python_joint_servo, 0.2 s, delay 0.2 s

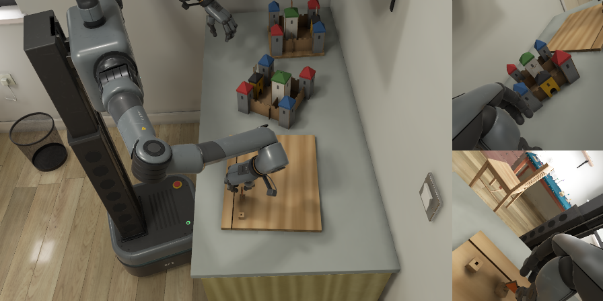R joints 5 89 -24 103 116 -95 -151, 343 -439 90, 9 23 -97, -93 37 0, 15, tips 17 31 123, 25 63 124, 6 63 125, -13 41 66. L joints 37 96 -50 132 86 -37 1, 488 231 192, 1 0 -100, -67 74 -1, 45, tips 17 -16 123, 26 -78 124, 6 -78 124, -15 -78 121. Torso joints 698. Base. Camera 155 -1202 1232, 13 63 -77, 95 -29 -8
right.servo_j([0.082, 1.549, -0.421, 1.796, 2.020, -1.665, -2.638])
right.gripper.move(0.015)
right.move_thumb(0.017, 0.031, 0.123)
right.move_index(0.025, 0.063, 0.124)
right.move_middle(0.006, 0.063, 0.125)
right.move_ring(-0.013, 0.041, 0.066)
left.servo_j([0.650, 1.684, -0.871, 2.312, 1.506, -0.638, 0.009])
left.gripper.move(0.045)
left.move_thumb(0.017, -0.016, 0.123)
left.move_index(0.026, -0.078, 0.124)
left.move_middle(0.006, -0.078, 0.124)
left.move_ring(-0.015, -0.078, 0.121)
torso.move(0.698)
base.move(0.000, 0.000, 0.000)

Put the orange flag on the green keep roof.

right.servo_j([0.094, 1.483, -0.460, 1.759, 1.955, -1.652, -2.650])
right.gripper.move(0.008)
right.move_thumb(0.017, 0.037, 0.122)
right.move_index(0.025, 0.060, 0.124)
right.move_middle(0.006, 0.059, 0.123)
right.move_ring(-0.013, 0.041, 0.064)
left.gripper.move(0.046)
left.move_ring(-0.016, -0.079, 0.121)
